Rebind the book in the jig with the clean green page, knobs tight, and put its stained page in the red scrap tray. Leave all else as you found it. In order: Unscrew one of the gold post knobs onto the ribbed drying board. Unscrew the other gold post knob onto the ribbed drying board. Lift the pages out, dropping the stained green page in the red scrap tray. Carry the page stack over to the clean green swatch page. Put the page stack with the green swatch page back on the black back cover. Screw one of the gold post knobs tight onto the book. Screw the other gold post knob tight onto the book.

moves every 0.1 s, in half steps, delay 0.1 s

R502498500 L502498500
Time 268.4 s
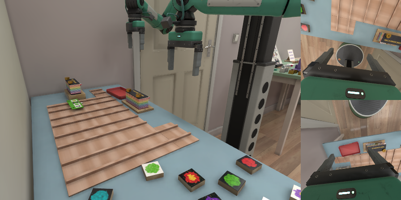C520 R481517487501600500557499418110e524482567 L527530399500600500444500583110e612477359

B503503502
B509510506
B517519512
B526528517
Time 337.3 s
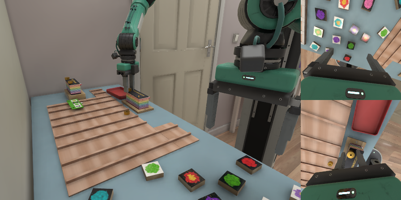C520 R476562446500600500565500576035e494452519 L542545319500600500428500570110e633492297

R502498501499616502500
R502496501499614502500
R502498501498616499500e529530509
R502498501498616499500
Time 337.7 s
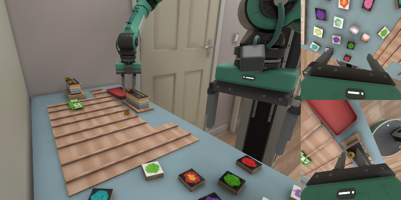C520 R476561446500600500600500499035e499456521 L542545319500600500428500570110e633492297

R504498502500614500500
R503498499500614500500
R503498499499616502500
R502498501499616502500
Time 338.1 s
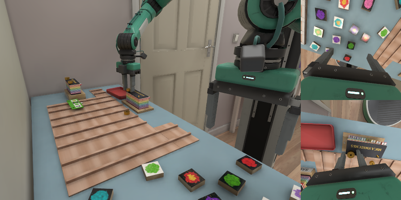C520 R476561446500600500564500423035e507465523 L542545319500600500428500570110e633492297

R502498501500616500500
R502498501500614500500
R504500500500614500500
R503498499500614500500
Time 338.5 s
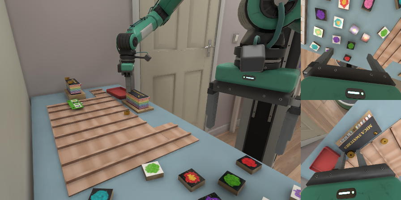C520 R476561446501600500481500402035e520477523 L542545319500600500428500570110e633492297

R502498501501614503500
R502498501501614503500
R504498500499606502500
R503498499500568500500
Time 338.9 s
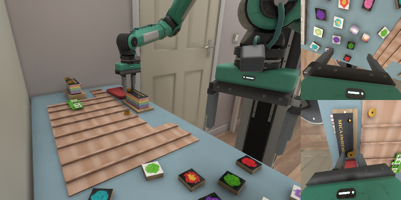C520 R476561446500600500413500451035e535492516 L542545319500600500428500570110e633492297

hold
hold
hold
R502498501499452502486
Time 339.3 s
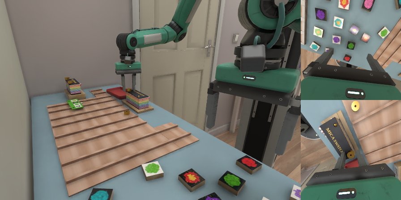C520 R475561446501600500405501469035e537494515 L542545319500600500428500570110e633492297

R504498500499402502500
R502498501500384500500
R503498499501386498500e422432527
R503498499502384501500
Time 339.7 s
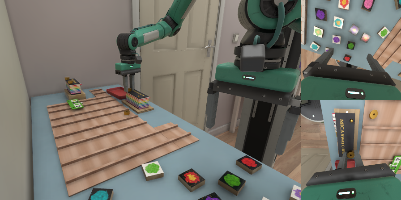C520 R476561446500600500447500415023e523480522 L542545320500600500428500570110e633493297

R503498499500386500500
R503498499501386498500
R503498499502386501500
R503498499502386501500
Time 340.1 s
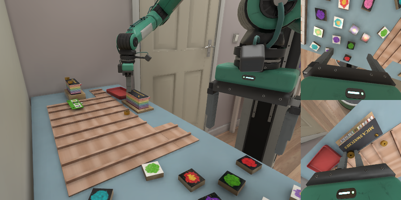C520 R476562446500600500531500405023e509467524 L542545320500600500428500570110e633493297

R504498500500386500500
R504498500500386500500
R503498499502384501500
R503498499502382501500
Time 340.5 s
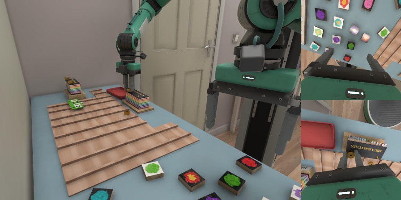C520 R476562446500600500592500461023e500457522 L542545319500600500428500570110e633493297

R503498499502384501500
R504498500502384501500
R504498500500384500500
R504498500500386500500
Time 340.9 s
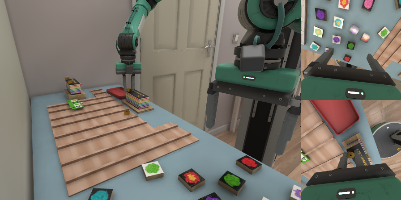C520 R476562446500600500588500547023e494452520 L542545319500600500428500570110e633493297

R503498499502386501500
R503498499502384501500
R503498499500382500500
R504498500500384500500
